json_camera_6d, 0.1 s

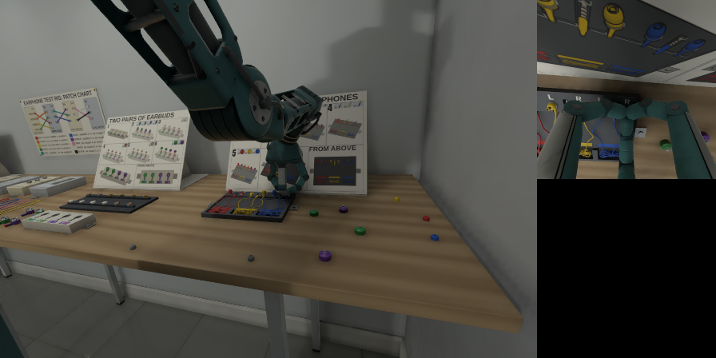R 52 43 656, 10 95 30, 72 14 -68, 2, tips 0 -9 136, 8 4 136, -9 5 136. Base. Camera 255, -10 -95 -30
{"arm": {"position": [0.052, 0.043, 0.656], "rotation": [0.689, -0.282, 0.667, 0.717, 0.137, -0.683], "gripper": 0.002, "thumb": [0.000, -0.009, 0.136], "index": [0.008, 0.004, 0.136], "middle": [-0.009, 0.005, 0.136]}, "base": [0.000, 0.000, 0.000]}

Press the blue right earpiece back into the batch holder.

{"arm": {"position": [0.052, 0.040, 0.655], "rotation": [0.690, -0.282, 0.667, 0.717, 0.136, -0.684], "gripper": 0.000, "thumb": [0.000, -0.006, 0.134], "index": [0.004, 0.002, 0.133], "middle": [-0.004, 0.002, 0.132]}, "base": [0.000, 0.000, 0.000]}
